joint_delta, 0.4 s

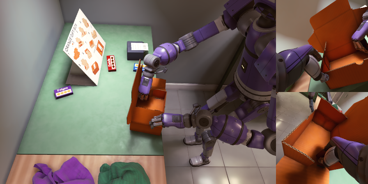R joints 60 16 -45 72 54 -64 -31, 535 -18 819, -3 -5 -100, 47 88 -6, 0, tips 15 39 123, 19 53 125, 4 49 122, -11 46 119. L joints 22 44 -22 113 11 -34 42, 510 206 891, 43 -20 -88, -89 9 -45, 59, tips 15 -11 125, 17 -84 126, 4 -85 125, -12 -82 122. Torso joints 478. Base. Camera 729 718 1773, -13 -63 -77, -99 13 6

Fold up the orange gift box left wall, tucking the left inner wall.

R496494499476512503487501t505534481i500479489m501492497r499501500 L616597352481615568373486t500498500i504502500m500502500r500503500 T499 B500500500
